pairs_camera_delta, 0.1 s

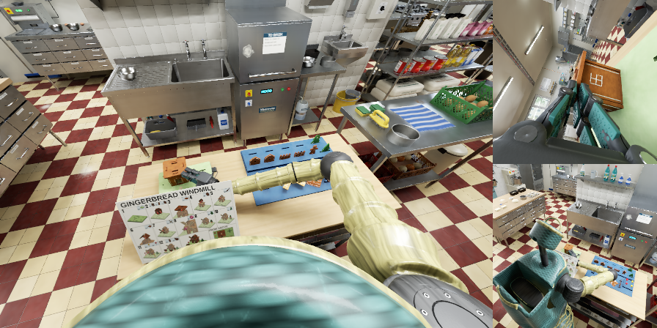R -303 46 895, -89 -34 29, 0 64 76, 7. Base. Head -5 50. Camera 1673, 0 -64 -77

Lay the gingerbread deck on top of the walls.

position x=+1 y=+1 z=+2 rotation rx=-0.3 ry=+0.1 rz=-0.1 grip=+10 | base forward=+0 left=+0 turn_left=+0.0
